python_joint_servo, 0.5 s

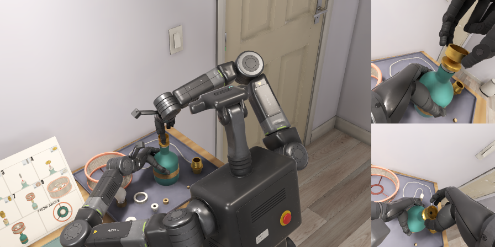R joints 146 13 -108 103 95 -90 113, 496 -24 964, 0 0 -100, 87 -50 0, 47, tips 14 16 125, 24 77 126, 6 78 125, -10 41 65, -22 39 60. L joints 79 40 -71 104 98 -38 39, 495 -29 836, -40 -71 -57, -87 50 -1, 96, tips 15 12 122, 20 -103 125, 4 -96 125, -13 -95 122, -28 -97 106. Torso joints 139. Base. Camera -534 694 1910, 63 -51 -58, -65 -76 -3
right.servo_j([2.548, 0.220, -1.887, 1.791, 1.655, -1.566, 1.966])
right.gripper.move(0.047)
right.move_thumb(0.014, 0.016, 0.125)
right.move_index(0.024, 0.077, 0.126)
right.move_middle(0.006, 0.078, 0.125)
right.move_ring(-0.010, 0.041, 0.065)
right.move_little(-0.022, 0.039, 0.060)
left.servo_j([1.387, 0.698, -1.233, 1.822, 1.710, -0.666, 0.673])
left.gripper.move(0.096)
left.move_thumb(0.015, 0.012, 0.122)
left.move_index(0.020, -0.103, 0.125)
left.move_middle(0.004, -0.096, 0.125)
left.move_ring(-0.013, -0.095, 0.122)
left.move_little(-0.028, -0.097, 0.106)
torso.move(0.139)
base.move(0.000, 0.000, 0.000)

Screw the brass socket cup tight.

right.servo_j([2.459, 0.494, -1.795, 1.964, 1.519, -1.210, 1.268])
right.gripper.move(0.037)
right.move_thumb(0.015, 0.021, 0.125)
right.move_index(0.024, 0.071, 0.126)
right.move_middle(0.006, 0.073, 0.125)
right.move_ring(-0.010, 0.041, 0.066)
right.move_little(-0.021, 0.039, 0.059)
left.servo_j([1.387, 0.694, -1.237, 1.822, 1.705, -0.666, 0.676])
left.gripper.move(0.082)
left.move_thumb(0.015, 0.008, 0.123)
left.move_index(0.022, -0.099, 0.126)
left.move_middle(0.004, -0.092, 0.125)
